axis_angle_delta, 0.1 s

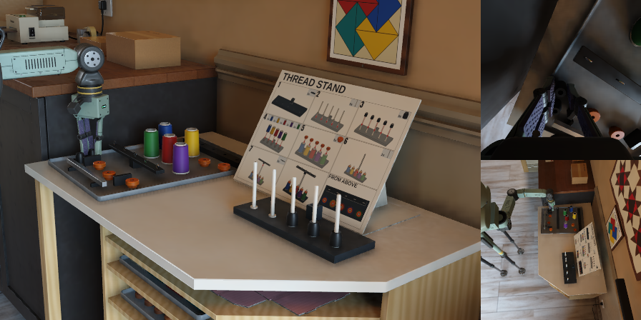R 662 296 33, 0 0 -100, 39 -92 0, 22. Base. Camera -231 -1182 538, 67 68 -30, 72 -69 2

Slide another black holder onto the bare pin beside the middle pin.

position: 0.1 -0.4 1.8; gripper: 0.0
base: 0.0 0.0 0.0
